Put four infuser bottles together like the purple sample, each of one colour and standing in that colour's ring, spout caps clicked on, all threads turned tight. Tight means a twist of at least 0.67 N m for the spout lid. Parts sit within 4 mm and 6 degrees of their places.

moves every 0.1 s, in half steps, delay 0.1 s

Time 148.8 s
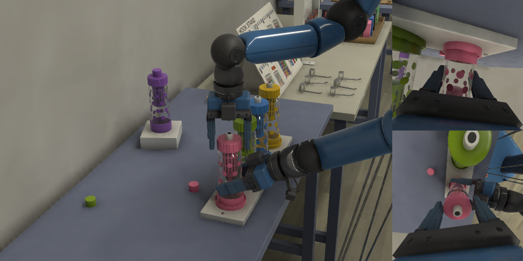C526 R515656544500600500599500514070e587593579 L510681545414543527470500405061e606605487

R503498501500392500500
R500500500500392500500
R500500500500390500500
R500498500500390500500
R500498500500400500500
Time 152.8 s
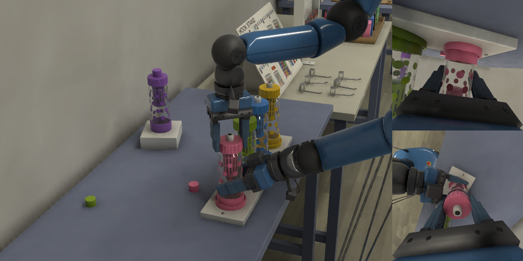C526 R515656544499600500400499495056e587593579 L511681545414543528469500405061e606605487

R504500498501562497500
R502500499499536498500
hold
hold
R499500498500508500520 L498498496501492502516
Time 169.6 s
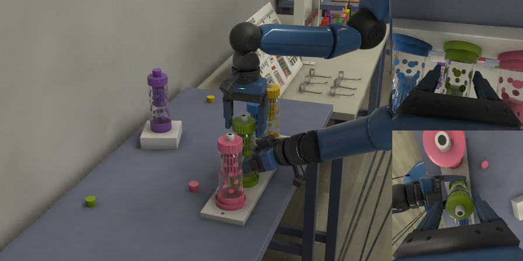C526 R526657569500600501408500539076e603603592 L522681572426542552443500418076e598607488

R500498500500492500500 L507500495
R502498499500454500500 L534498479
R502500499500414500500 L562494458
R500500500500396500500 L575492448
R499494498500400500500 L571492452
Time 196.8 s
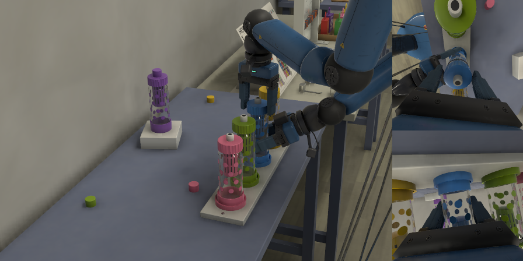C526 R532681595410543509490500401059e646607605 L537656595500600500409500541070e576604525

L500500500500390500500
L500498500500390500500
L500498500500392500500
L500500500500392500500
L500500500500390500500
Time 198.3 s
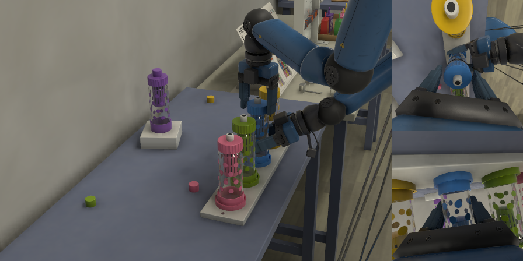C526 R532681595410543509490500401059e646607605 L537656595500600500591500457070e576604525

L500498500500438500500
L500500500500480500500
hold
L500500500500500500478
hold
hold
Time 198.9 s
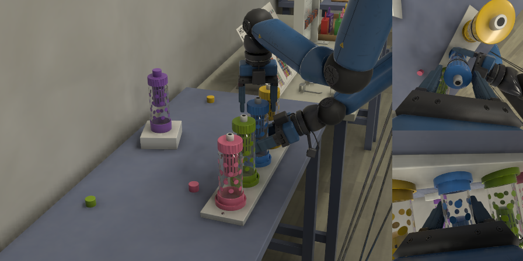C526 R532681595410543509490500401059e646607605 L537656595500600500600500495070e576604526

hold
hold
hold
L500498500500506500500
L500498500500542500500
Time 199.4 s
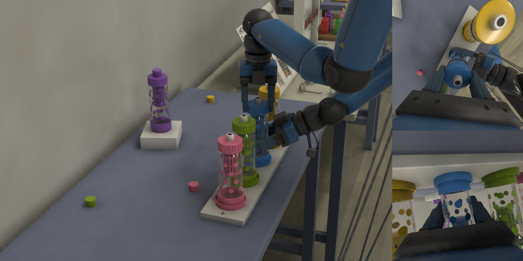C526 R532681595410543509490500401059e646607605 L537656595500600500600500494057e576604526

L502500499500582500500
L502500499500598500500
L500500500500602500500
L500500500500602500500
L500500500500600500500
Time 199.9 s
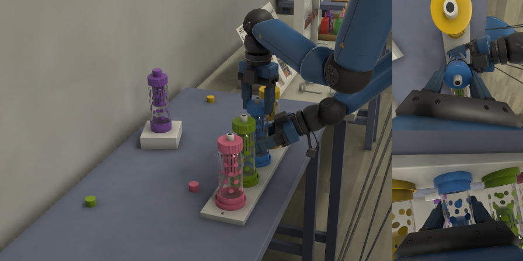C526 R532681595410543509489500401059e646607605 L537656595500600500566500424057e576604525

L500500500500602500500
L500500500499602498500
L500500500499602498500
L500500500500602500500
L500500500500600500500
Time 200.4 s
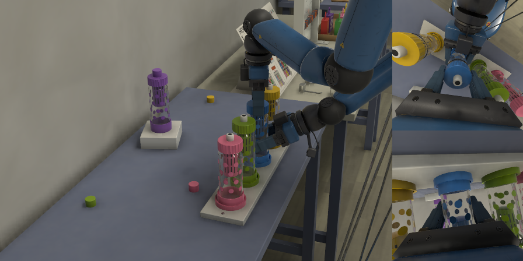C526 R531681595410543509489499401059e646607605 L537656595499600500475500403057e576604525

L500500500499600498500
L500500500499602498500
L500500500500602500500
L502500499500602500500
L500500500499602498500
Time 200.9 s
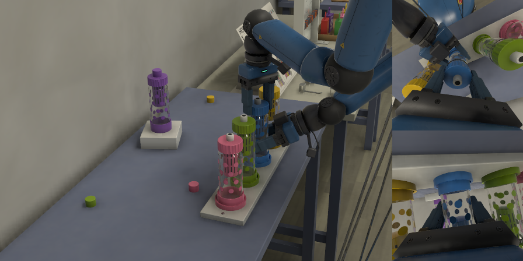C526 R532681595410543509489499401059e646607605 L537656595499600500406500465057e577604525

L500500500499602498500
L500500500500602500500
L502500499500600500500
L500500500500600500500
L500500500500602500500
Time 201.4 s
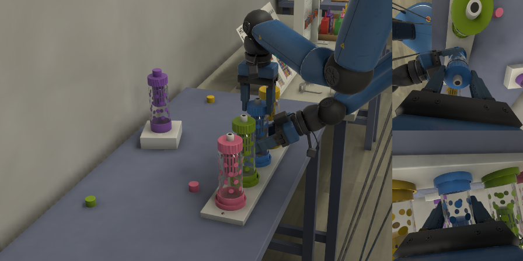C526 R532681595410543509489499401059e646607605 L537656595500600501418500557057e576604525

L500500500498602501500
L502500499498602501500
L502500499500600500500
L502500499500584500500
L499500498498564501500
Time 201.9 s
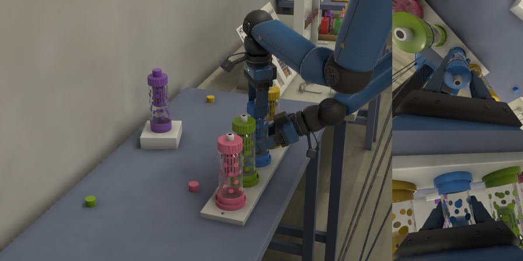C526 R532681595410542512487500401060e645607605 L537656595500600501495499600057e576604525

L500500500498540501500
L502500499499520498490
hold
hold
hold
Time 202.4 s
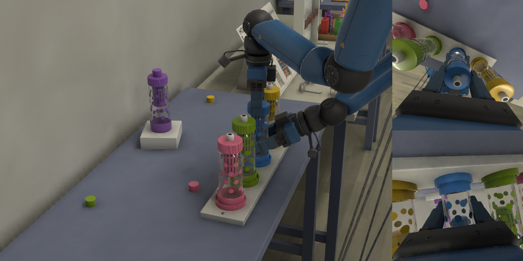C526 R532681595410542510489500401059e646607605 L537656595500600500517500598056e576604525

hold
hold
hold
L502500499500516500500
L502500499500530500500
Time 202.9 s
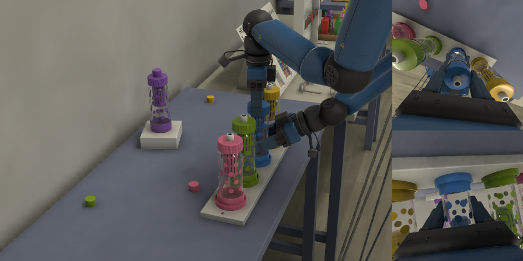C526 R533681595410542511488500401059e646607605 L537656595500600500521500598056e576604525

L502500499499524498500
L502500499499512498500
hold
hold
R489498500498494501518 L502500499499506498520
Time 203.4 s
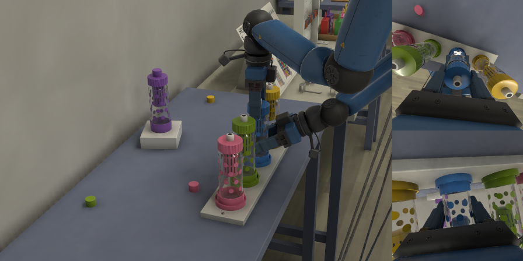C526 R533681595410542512487500401058e646607605 L537656595500600500529500596056e576604525

hold
hold
hold
hold
hold
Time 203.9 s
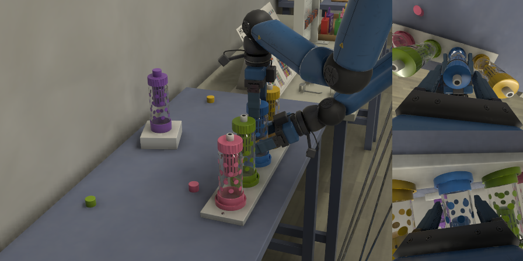C526 R531681595410542509489500401076e646607605 L537657595501600500531500595076e576604525

R524498496 L502498499500476500500
R562496493 L502498499500432500500
R590492492 L500500500500404500500
R598492490 L501500502500396500500
R572468495500500500500 L501480502500418500500
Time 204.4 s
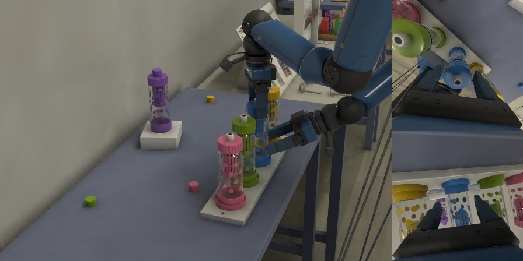C526 R549680593410543509490500401076e658604613 L537656594501600500468500595076e576604525

R527428506 L500446500500460500500
R495402513501502497468 L491434495503486501500
R486394513501504497500 L477442486509490505500
R484394513 L463462479513484505468
R484398518499504498500 L454482474519478505500
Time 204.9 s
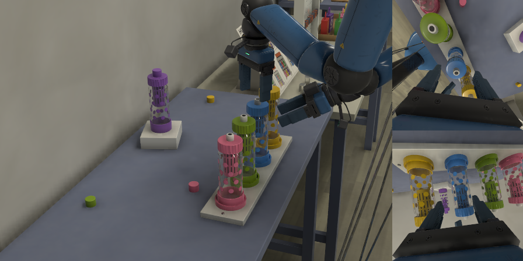C526 R551658596411544511488500401061e669599617 L534643593498600505447495585076e576604525

R479414531500506496500 L451494471523476503500
R468436547500508496500 L450498469524476500500
R458460559499510494500 L449498472525476498500
R453484568499510492500 L449498472524476494500
R449500579498512490500 L451500471524476490500
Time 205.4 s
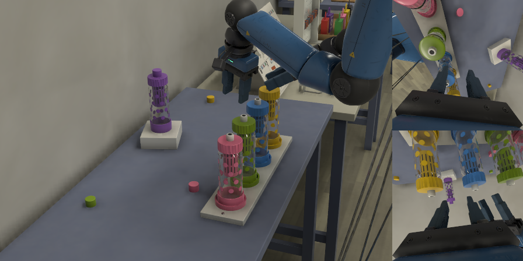C526 R541641610415550517480500402044e670600603 L519641584495596528428477565044e577606514

R448510586497514488500 L453506472523478488500
R448516592499514487500 L454512474522480486500
R450516596499514487500 L455516476523480483500
R454516596496514486500 L457522475522482480500
R456516595494516487500 L458530473519482479500
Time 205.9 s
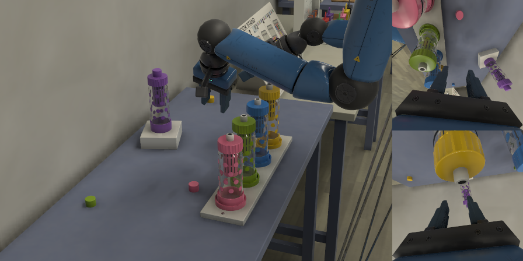C526 R527644635424559526468500405044e648607596 L506645577502588548413478544044e574606511

R457516597495516489500 L458534474518484475500
R460516598497516488500 L460534474517486473500
R461516597496516486500 L460532474514486472500
R464516598494516487500 L462532473511486471500
R469516600494516487500 L472524480508490479500
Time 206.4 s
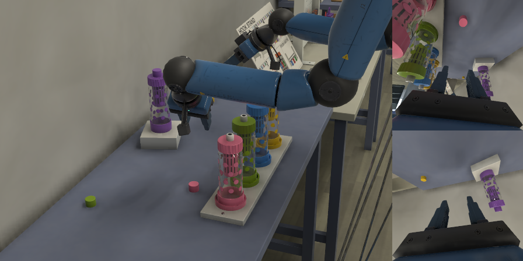C526 R517648659434568532456500410044e629608603 L496654570515578561405494530044e565604510

R472514601495514489500 L487510490504496489500
R474514601495514489500 L499500498
R476514602493516490500
R478512601493516490500
R481514602493514488500
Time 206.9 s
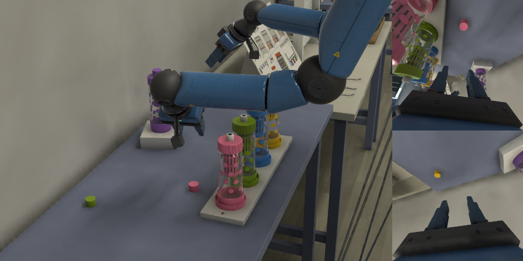C526 R508653691447577537442500418044e604601622 L493656568518575564404500527044e559603510

R483514601493514488500
R484514600493514490500
R488510579495512493500
R496502537
hold
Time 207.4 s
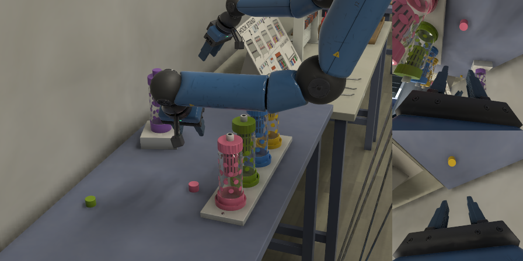C526 R505657713457582537434500425044e588587640 L493656569518575563404500527044e559603510

R503498497
hold
hold
hold
R497502499 L498502501
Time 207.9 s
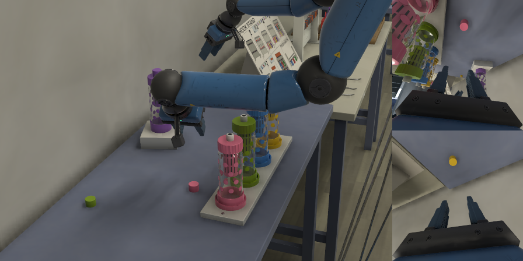C526 R505656712457582537434500425044e588587640 L493656568518575564404500527044e559603510

hold
hold
hold
R500502500 L502502499
R500512500e498510501 L500512500e502512499
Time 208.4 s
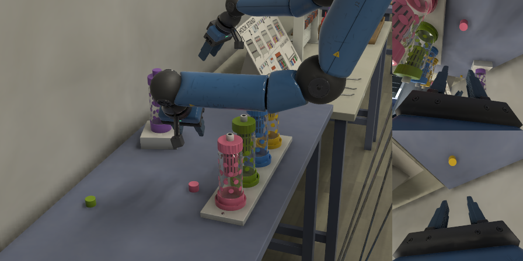C526 R505657712457582537434500425044e588587640 L493656568518575564404500527044e559603510

R500526500e500528500 L501526502e502528499
R502540499e500538500 L500540500e502540499
R500548500e497538503 L500550500e500540500
R500548500e497536503 L500548500e500540500
R500542500e498538501 L500540500e500540500
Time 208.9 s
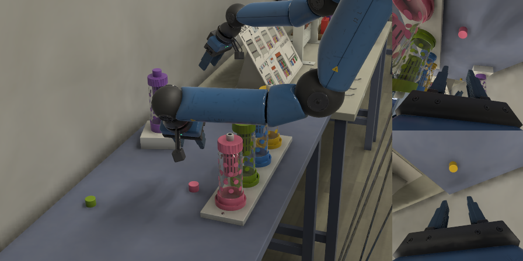C526 R505668712457582537434500425044e588596640 L493668568518575564404500527044e559612511

R500536500e500540500 L500536500e502540499
R500536500e500540500 L500536500e502540499
R502538499e500540500 L500540500e502540499
R500538500e500540500 L500538500e502540499
R500538500e500540500 L500538500e502540499
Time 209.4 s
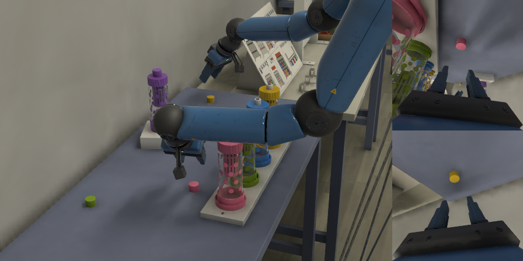C526 R505679712457582537434500425044e588607640 L493678568518575564404500527044e559623511

R500538500e500540500 L502538499e502540499
R500534500e500540500 L502536499e502540499
R500524500e503542497 L500526500e502540499
R502510499e503526497 Le502524499
hold
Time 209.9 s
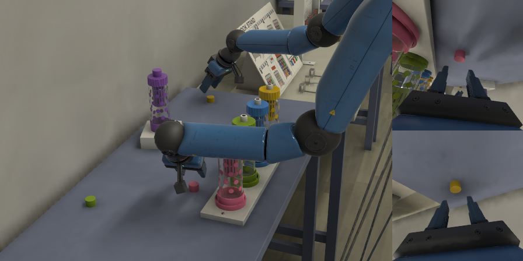C526 R505686712457582537434500425044e588617640 L493686568518575564404500527044e559633510

hold
hold
hold
L500520500
L500538500
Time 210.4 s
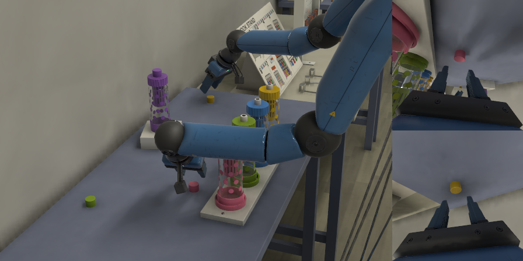C526 R505686712457582537434500425044e588617640 L493688568518575564404500527044e559632511

L500542500
R500500500 L499534498
L501520497
R500500500
hold
